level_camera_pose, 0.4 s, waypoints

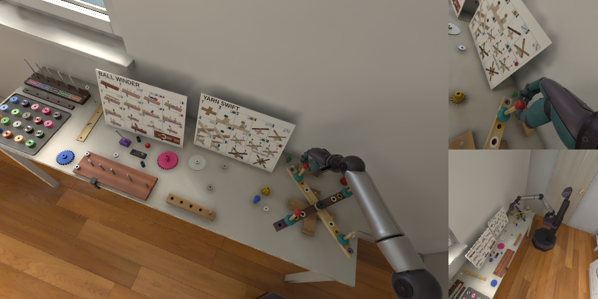R 442 874 452, 0 100 0, -31 0 95, 16, tips 15 32 123, 25 64 126, 6 62 124, -10 43 56, -22 42 51. Base. Camera 1058, 9 86 50, 100 -10 0
R611719363500600500469500595016t500500500i500500500m500500500r500500500l500500500 B500500500

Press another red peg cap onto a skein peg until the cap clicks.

R611712362500600500469500595002t502508498i497492498m500497499 B500499500
